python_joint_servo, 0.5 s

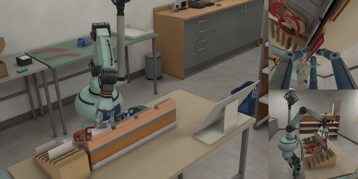R joints 29 27 87 -15 52 -20, 473 -332 232, 1 -30 -95, 100 0 2, 16, tips 0 -18 146, 13 8 146, -13 8 146. Torso joints 288. Base. Camera 1659 -1024 1049, -72 55 -42, 63 77 -6
arm.servo_j([0.502, 0.466, 1.512, -0.253, 0.914, -0.347])
arm.gripper.move(0.016)
arm.move_thumb(0.000, -0.018, 0.146)
arm.move_index(0.013, 0.008, 0.146)
arm.move_middle(-0.013, 0.008, 0.146)
torso.move(0.288)
base.move(0.000, 0.000, 0.000)

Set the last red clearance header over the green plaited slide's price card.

arm.servo_j([0.524, 0.428, 1.499, -0.237, 0.958, -0.387])
arm.gripper.move(0.019)
arm.move_index(0.014, 0.009, 0.146)
arm.move_middle(-0.014, 0.009, 0.146)
